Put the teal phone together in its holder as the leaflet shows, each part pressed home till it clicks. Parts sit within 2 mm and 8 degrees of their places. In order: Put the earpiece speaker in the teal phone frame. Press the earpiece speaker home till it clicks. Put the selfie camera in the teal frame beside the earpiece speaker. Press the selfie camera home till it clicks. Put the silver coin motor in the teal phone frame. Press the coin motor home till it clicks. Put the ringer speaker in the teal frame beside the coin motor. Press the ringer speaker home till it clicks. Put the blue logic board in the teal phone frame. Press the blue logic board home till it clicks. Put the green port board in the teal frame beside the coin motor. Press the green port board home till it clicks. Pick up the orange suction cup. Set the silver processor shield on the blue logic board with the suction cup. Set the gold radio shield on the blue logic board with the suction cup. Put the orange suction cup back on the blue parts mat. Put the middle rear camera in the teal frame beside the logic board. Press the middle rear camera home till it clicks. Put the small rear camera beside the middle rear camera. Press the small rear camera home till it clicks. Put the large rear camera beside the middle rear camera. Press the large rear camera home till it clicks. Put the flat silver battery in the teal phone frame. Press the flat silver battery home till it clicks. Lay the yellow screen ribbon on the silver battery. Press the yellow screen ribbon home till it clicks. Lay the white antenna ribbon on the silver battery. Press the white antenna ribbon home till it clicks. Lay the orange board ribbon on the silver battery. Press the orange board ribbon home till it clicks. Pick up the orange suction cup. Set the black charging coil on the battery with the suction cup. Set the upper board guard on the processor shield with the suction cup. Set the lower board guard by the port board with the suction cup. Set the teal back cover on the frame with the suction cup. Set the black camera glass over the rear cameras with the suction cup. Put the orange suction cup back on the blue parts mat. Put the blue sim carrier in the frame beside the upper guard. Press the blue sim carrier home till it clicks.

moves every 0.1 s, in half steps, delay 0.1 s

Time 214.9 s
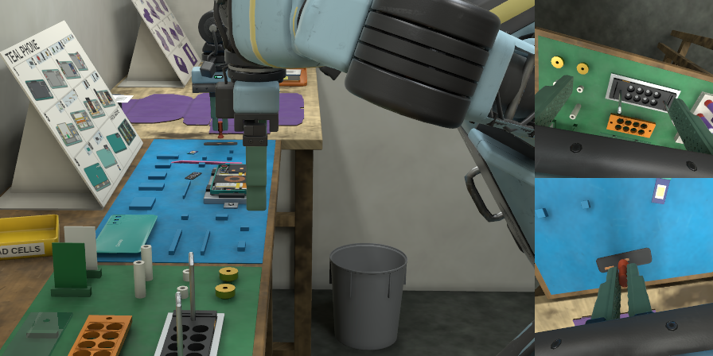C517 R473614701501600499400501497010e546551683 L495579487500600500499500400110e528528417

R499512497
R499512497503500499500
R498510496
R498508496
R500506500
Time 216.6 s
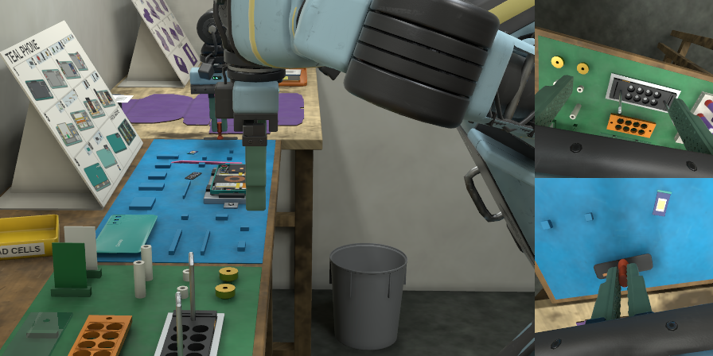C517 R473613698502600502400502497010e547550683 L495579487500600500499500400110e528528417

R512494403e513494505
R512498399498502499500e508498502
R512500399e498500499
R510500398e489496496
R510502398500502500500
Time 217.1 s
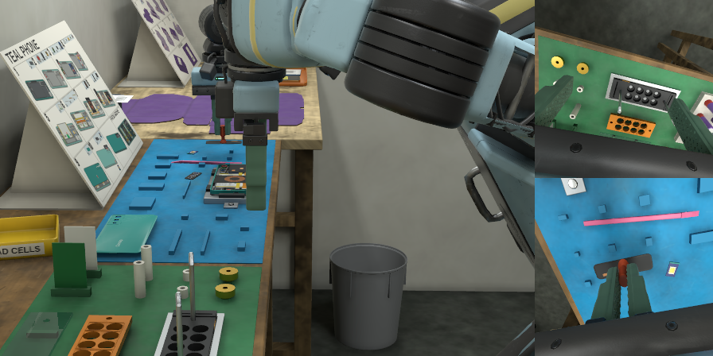C517 R476609671502600502400502499010e550548684 L495579487500600500499500400110e528528417

R510500398
R510500398
R512502399497502501500
R512502399e466492483
R512500399
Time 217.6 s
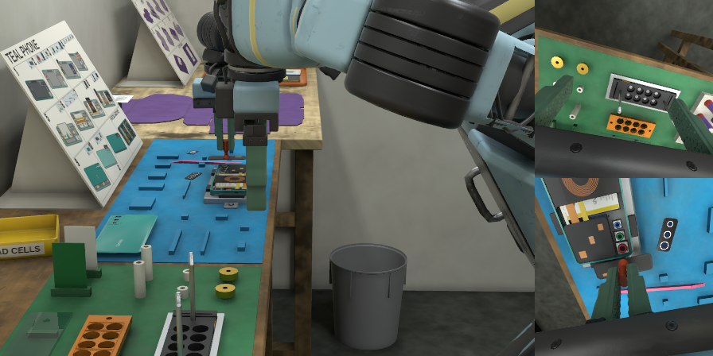C517 R479609643501600502400501501010e544548681 L495579487500600500499500400110e528528417

R510498398500502500500
R510500398
R510500402
R511502412e454490464
R507504439e466492471
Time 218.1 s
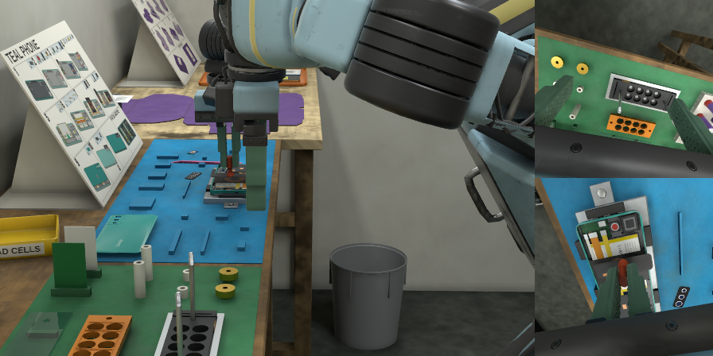C517 R482609615501600502400501502010e530546673 L495579487500600500499500400110e528528417

R504504468
R502504488
R499500497499502502500
hold
R500500500500500500500
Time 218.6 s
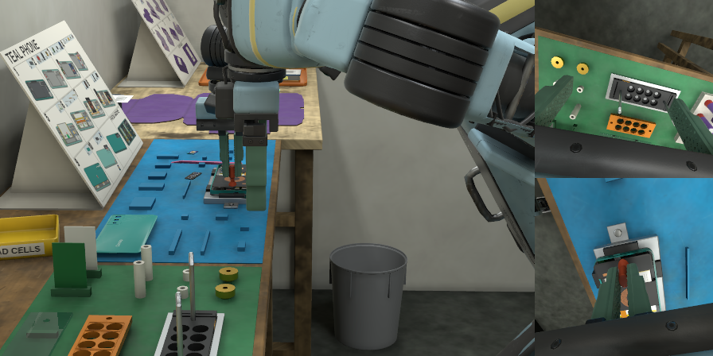C517 R484610606501600501400501502010e525545669 L495579487500600500499500400110e528528417

hold
hold
R499504502
R499508502
R499508502
R497506501500498500500
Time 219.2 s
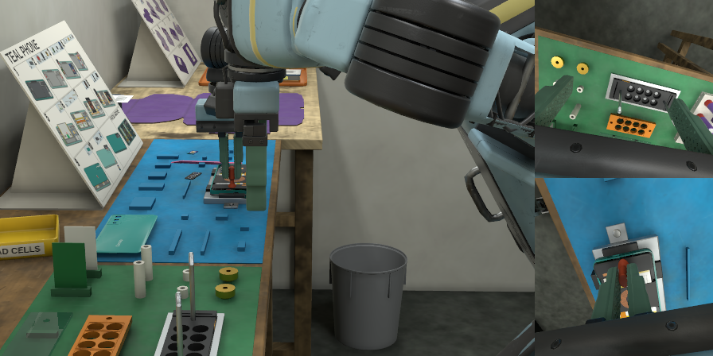C517 R484611606501600501400501502010e525546669 L495579487500600500499500400110e528528417

R499504502
R500504500
R500512500
R499518502
R501524503
R501530503499500502500
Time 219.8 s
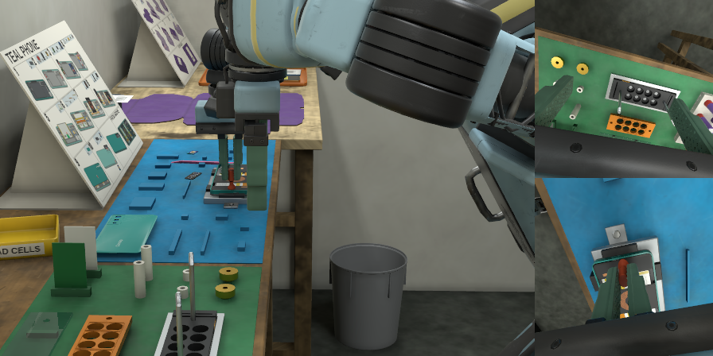C517 R483612606501600501400501502010e525546668 L496579487500600500499500400110e528528417

R501528503500500512500
R503528502502500524500
R505528503503500532500
R505526503502500533500
R505528503500500532500
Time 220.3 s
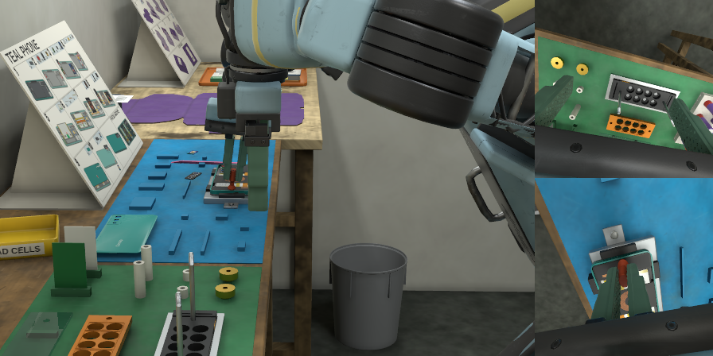C517 R484612606484599502401484501010e529547672 L496579487500600500499500400110e528528417

R505524503499500530500
R502524504500500516500
R501520503
R501504503
R501488503e500482500
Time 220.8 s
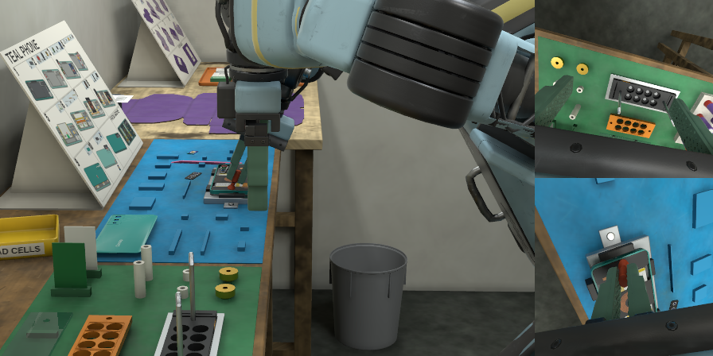C517 R485612606462592502408462501010e533549675 L496579487500600500499500400110e528528417

R498482503500500484500e492480493
R497480501500500472500e483482486
R497484498498500467500e479482484
R494486499498500467500
R494486499498500467500
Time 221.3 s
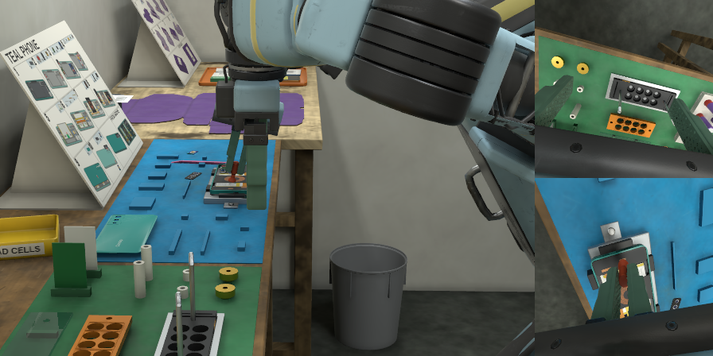C517 R484608607480598502402480501010e530545673 L495579487500600500499500400110e528528417

R497486498500500468500
R498490499500500479500
hold
hold
hold
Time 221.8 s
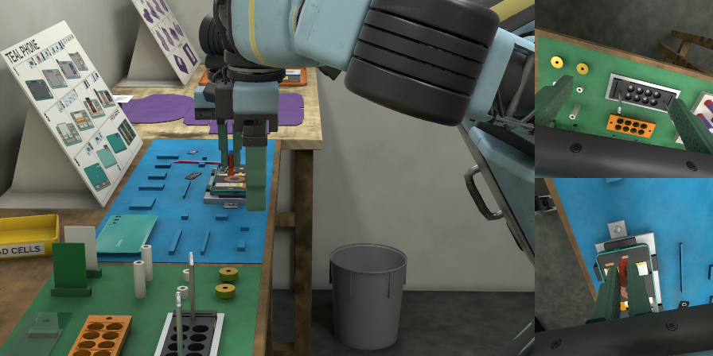C517 R483606606501600501400501501010e525543669 L495579487500600500499500400110e528528417

R493500492e493510496 Le499510502
R483500481
R464498461500502500500
R445494439
R436502427
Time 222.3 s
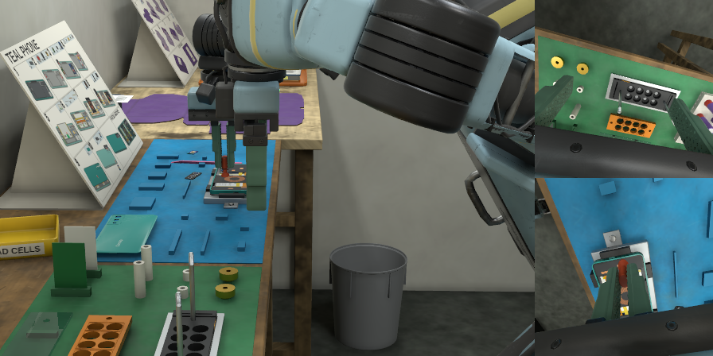C517 R479605602501600501400501502010e521544665 L495579487500600500499500400110e528529417

R433502423497500501500
R432500422
R432500422e453496413
R432500422
R431502424499502502500
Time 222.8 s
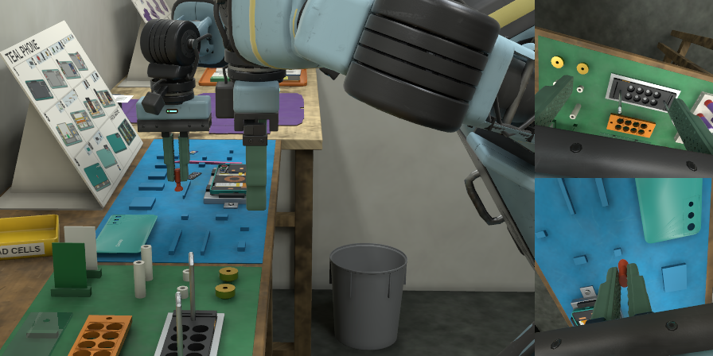C517 R461605582502600500400502502010e506545642 L495579487500600500499500400110e528529417

R434508426
R439514433
R458522453
R477528475
R489522491
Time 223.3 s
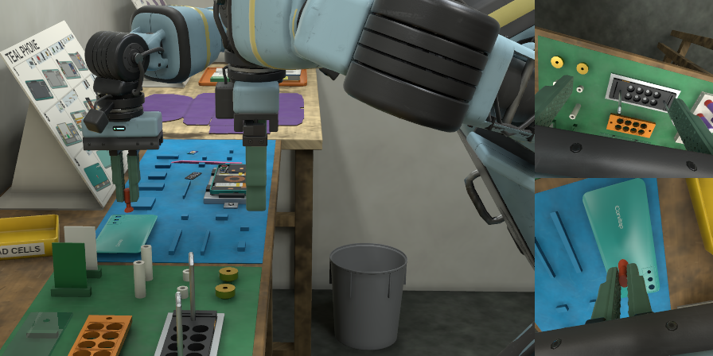C517 R445608563502600500400502503010e498548617 L495579487500600500499500400110e528529417

R496512500499500502500
R500506500
hold
hold
R502510501
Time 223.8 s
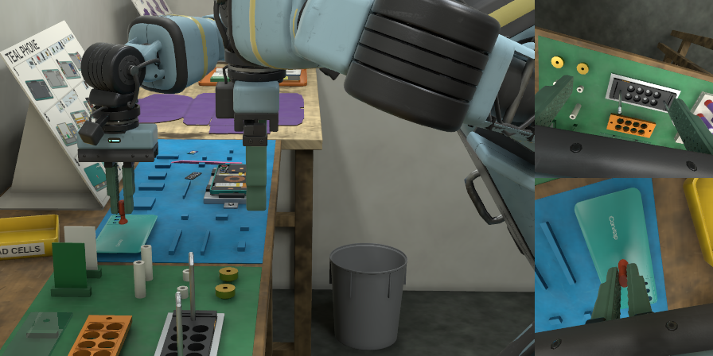C517 R443611562501600500400501503010e498550616 L495579487500600500499500400110e528529417

R503518502
R503518502
R502514501501500498500
R500510500
R500508500
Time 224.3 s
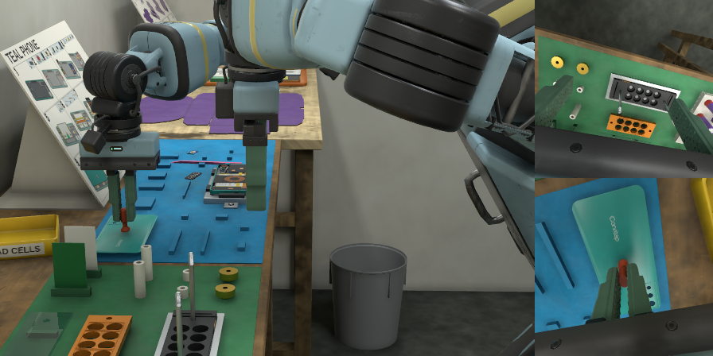C517 R444615562501600500400501503010e498552616 L495579487500600500499500400110e528529417

R500508500
R500512500
R500514500
R500516500
hold
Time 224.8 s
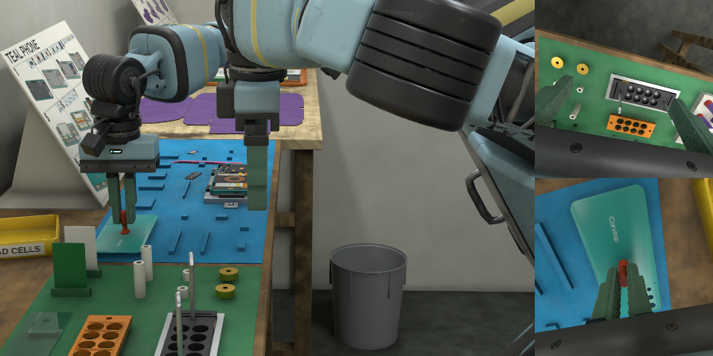C517 R444615562501600500400501503010e498552616 L496579487500600500499500400110e528529417

hold
R500508500
R502498504
R510482515
R520466530
R534472554
R547488575
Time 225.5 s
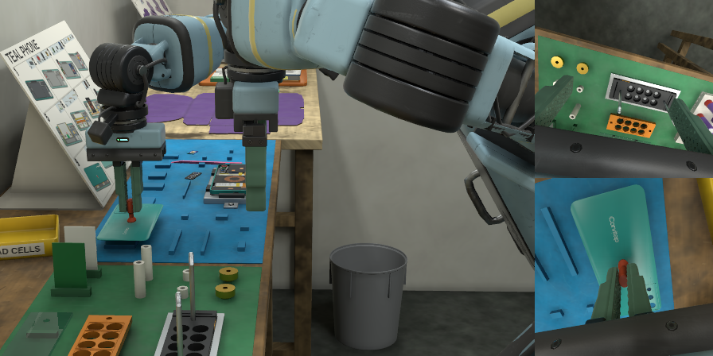C517 R447611567501600500400501503010e498550621 L495579487500600500499500400110e528529417

R554498586
R555498589
R556500587e544490592
R556500587
R555500589500500500500
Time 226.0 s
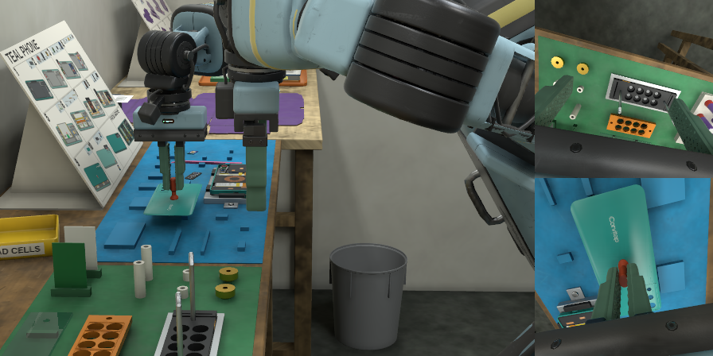C517 R462610590501600500400501503010e508547647 L495579487500600500499500400110e528529417

R555500589
R558502588
R556500587
R554500584e571500561
R549500576e571500554
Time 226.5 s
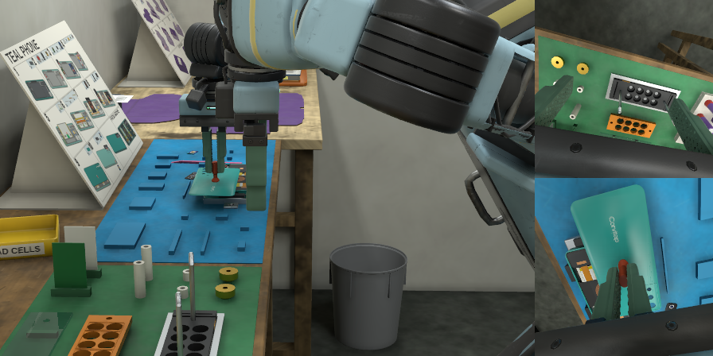C517 R477610614501600499400501503010e526548669 L495579487500600500499500400110e528529417

R535500552e551502536
R518500529e527500518
R506500510
hold
hold
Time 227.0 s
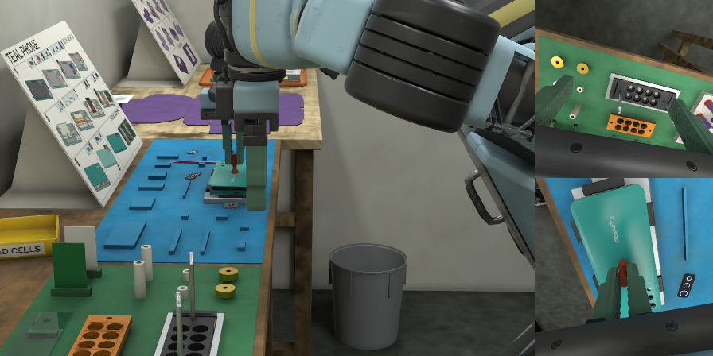C517 R484610624501600499400501503010e537548678 L495579487500600500499500400110e528529417

R500500500
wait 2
R500502500
R501502498
R501504498
hold
R501502498
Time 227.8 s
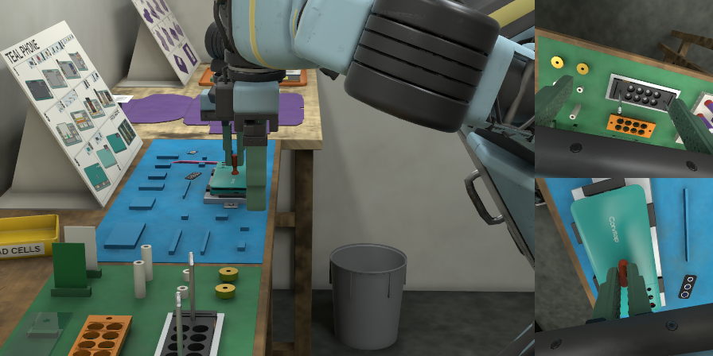C517 R484611623501600500400501503010e537548678 L495579487500600500499500400110e528529417

R500504500
R500512500
R500518500
R500526500
R500532500500500500500
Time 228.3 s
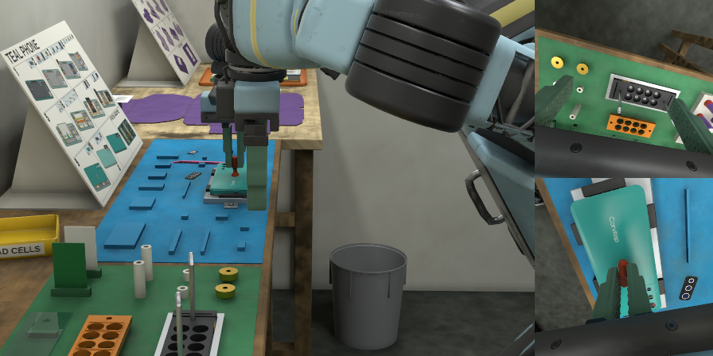C517 R484611623501600500400501503010e537548678 L496579487500600500499500400110e528529417

R502532501500500512500
R503530502500500525500
R505530503499500530500
R505530503501500531500
R505530503501500531500
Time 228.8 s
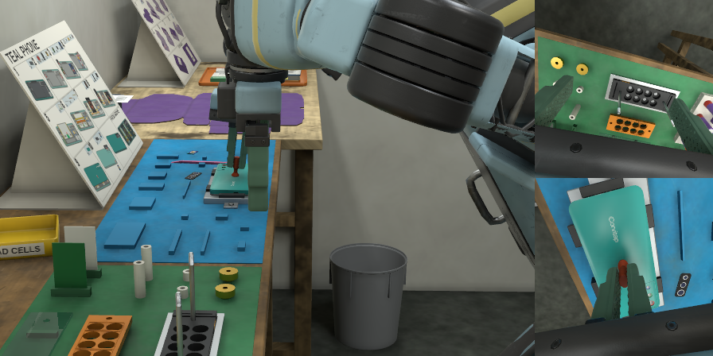C517 R485611623485599500401485503010e542549681 L496579487500600500499500400110e528529417

R505528503500500528500
R503526502500500516500
R502522504
R501504503
R501486503499500493500
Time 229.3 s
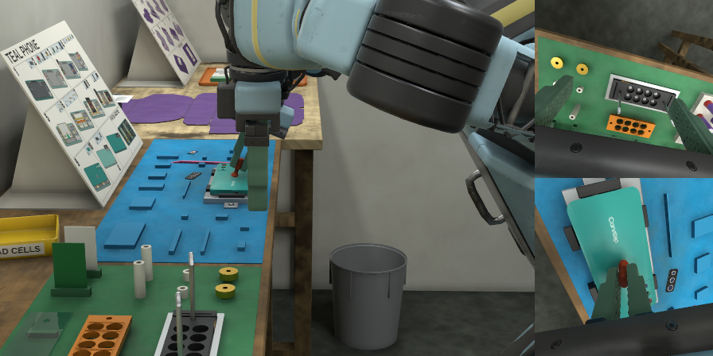C517 R485612623463593501407463503010e550552684 L496579487500600500499500400110e528529417

R499478502500500484500
R498478499499500474500e470476488
R495482497497500468500
R494484499498502467500
R496486500500500468500
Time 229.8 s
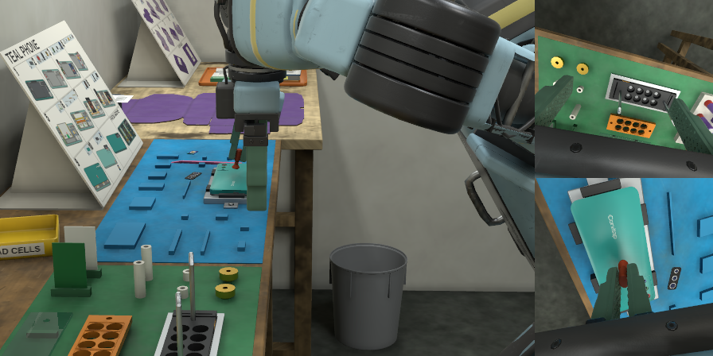C517 R485608623477597500403477503010e545548682 L496579487500600500499500400110e528529417

R496486500499500469500
R498490499499500481500
hold
hold
R494502506500496500500
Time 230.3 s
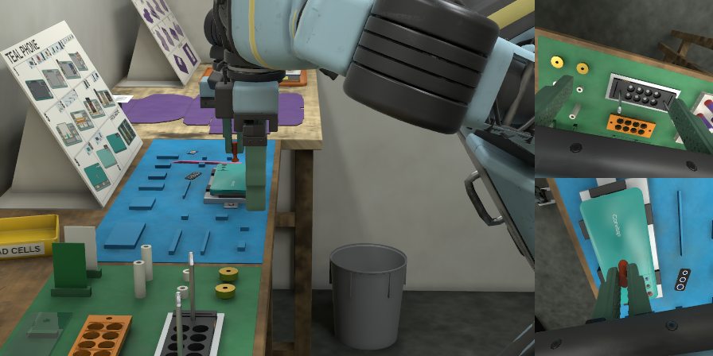C517 R484605623501600500400501503010e537546678 L495579487500600500499500400110e527529417

R485502514500492500500
R466500531500482500500
R450500547500470500500
R439502559499462502500
R436506565501460503500
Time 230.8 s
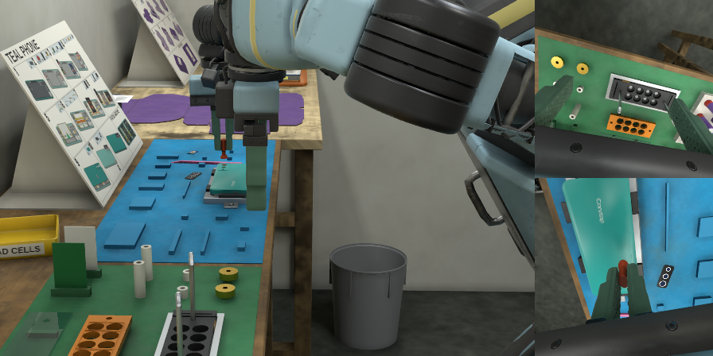C517 R479605628501600499400501493010e536546677 L495579487500600500499500400110e528529417

R438514561502462501500
R447524553500468500500
R465532533500478500500e487504490
R481532517501488503500
R493524505
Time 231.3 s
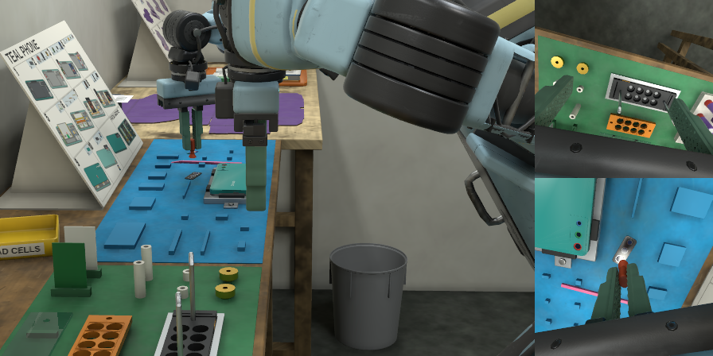C517 R462610644501600499409501459010e532548674 L495579487500600500499500400110e528529417

R499514502
R500504500
hold
hold
R505510491
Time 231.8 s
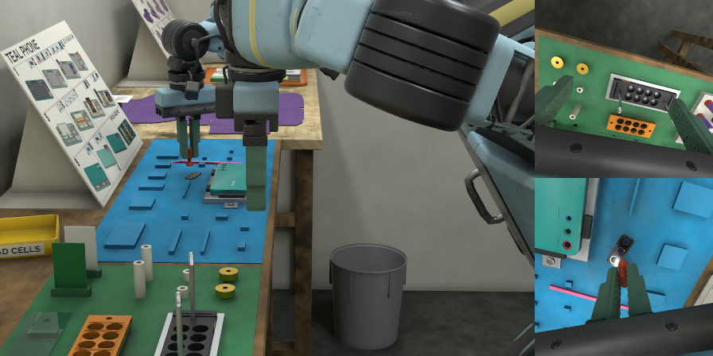C517 R462613645500600500409500458010e532549674 L495579487500600500499500400110e528529417

R511518485499500497500
R511518485
R507514488
R503510495
R501508498
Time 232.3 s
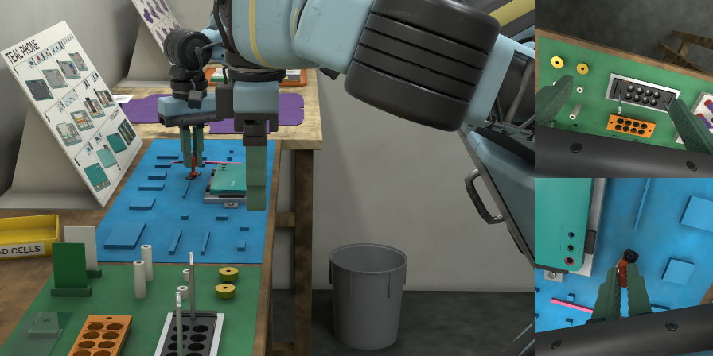C517 R464617642501600499409501458010e531551674 L495579487500600500499500400110e528529417

R500508500
R500512500
R500514500
R500516500
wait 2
R500510500
R500500500
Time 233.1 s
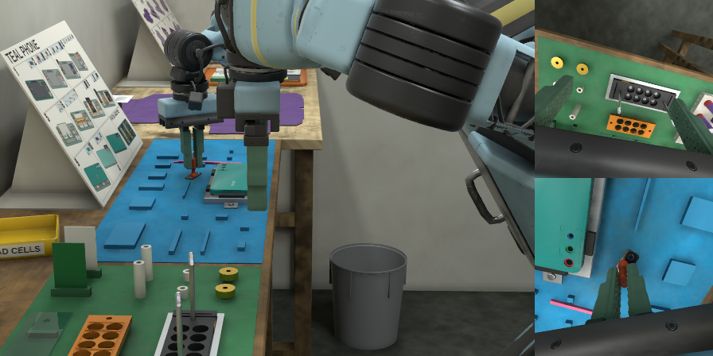C517 R464617642501600500409501458010e531551674 L496579487500600500499500400110e528529417

R503482499498498499500
R506462497498496499500
R525458493499486502500
R544470488501474503500
R558486487500464500500
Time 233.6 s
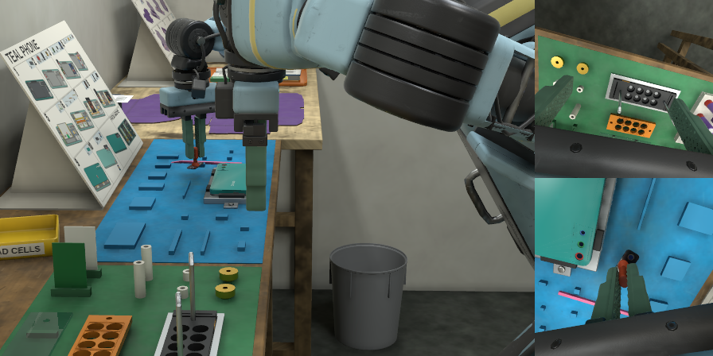C517 R466611641501600499412500453010e533549675 L495579487500600500499500400110e528529417

R559496485500462500500
R543502490500474500500
R522502494498486499500
R508502498
hold
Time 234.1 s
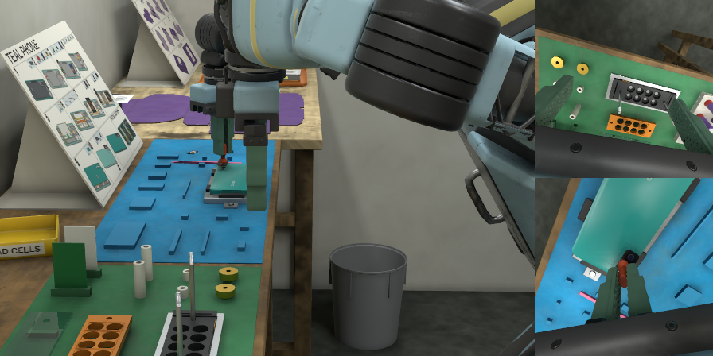C517 R478609638500600499427500432010e542549680 L495579487500600500499500400110e528529417

hold
hold
R499504497502502501500
R499506497
R499506497
R498506499
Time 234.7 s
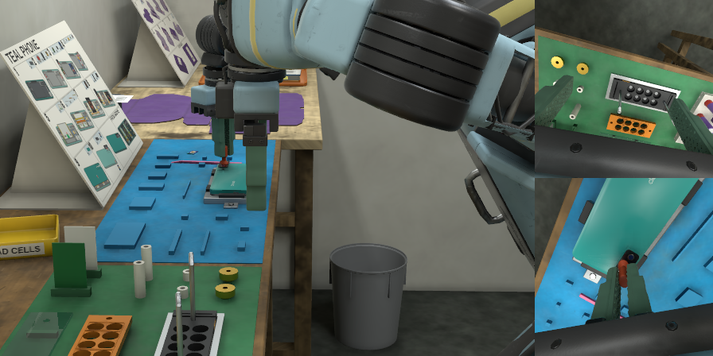C517 R478610637500600499427500432010e542549680 L495579487500600500499500400110e528529417

R500504500500502500500
R500504500
R500510500500500500500
R500516500
R500522500
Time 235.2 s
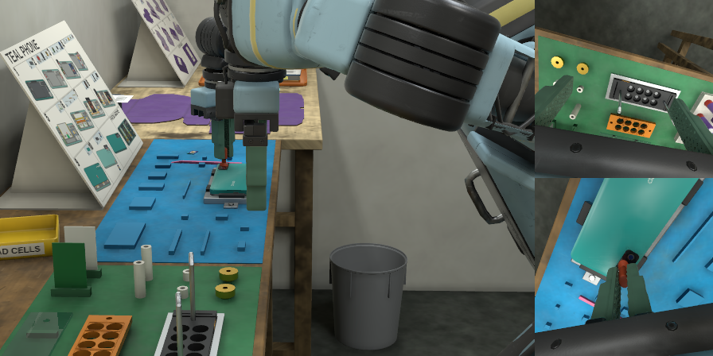C517 R478611637500600500426500433010e541550680 L495579487500600500499500400110e528529417

R500528500497500501500e500502500
R501528503491500508500
R502526504480500519500
R504526505475500523500
R504526505475500523500
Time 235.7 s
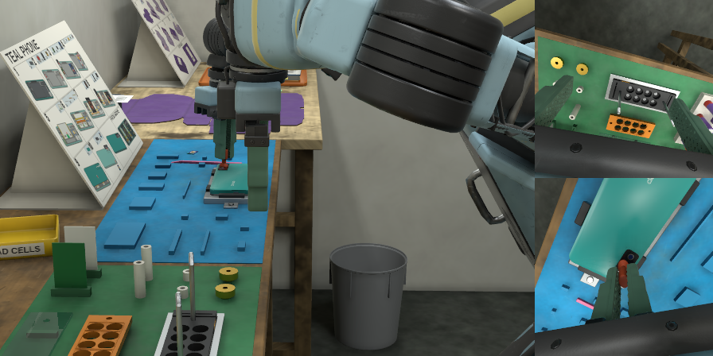C517 R479611637492599493427490433010e546550683 L496579487500600500499500400110e528529417

R503528506475500523500
R503524506478500522500
R504524505489500512500
R502520504
R501506503
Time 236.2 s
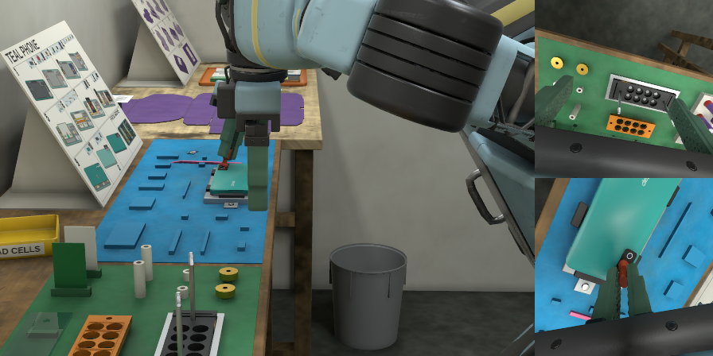C517 R479611638472592473432461438009e562553688 L496579487500600500499500400110e528529417

R501490503
R496482502510500487500
R492480502518500480500
R490482501523500476500
R489486503524500474500
